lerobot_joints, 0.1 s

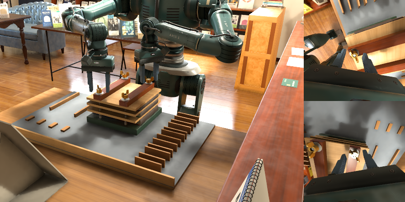R joints 80 16 -82 74 79 -92 -145, 526 -51 162, 0 -1 -100, 39 -92 0, 50. L joints 70 28 -77 119 76 -101 146, 348 63 163, 0 0 -100, 85 -52 0, 50. Torso joints 486. Base. Camera 1404 589 603, -82 -40 -42, -44 90 2
{"right_j1.pos": 80.2, "right_j2.pos": 15.7, "right_j3.pos": -82.4, "right_j4.pos": 74.2, "right_j5.pos": 79.5, "right_j6.pos": -92.4, "right_j7.pos": -145.4, "right_grip.pos": 46, "left_j1.pos": 70.0, "left_j2.pos": 28.1, "left_j3.pos": -77.3, "left_j4.pos": 119.2, "left_j5.pos": 75.9, "left_j6.pos": -100.9, "left_j7.pos": 146.2, "left_grip.pos": 45, "t1.pos": 486.2, "forward.pos": 0.0, "left.pos": 0.0, "turn_left.pos": 0.0}

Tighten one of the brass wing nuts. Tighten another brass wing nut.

{"right_j1.pos": 80.6, "right_j2.pos": 15.7, "right_j3.pos": -82.9, "right_j4.pos": 74.2, "right_j5.pos": 79.8, "right_j6.pos": -92.0, "right_j7.pos": -168.5, "right_grip.pos": 9, "left_j1.pos": 67.9, "left_j2.pos": 27.7, "left_j3.pos": -75.3, "left_j4.pos": 119.4, "left_j5.pos": 74.7, "left_j6.pos": -102.7, "left_j7.pos": 168.5, "left_grip.pos": 9, "t1.pos": 486.3, "forward.pos": 0.0, "left.pos": 0.1, "turn_left.pos": 0.0}
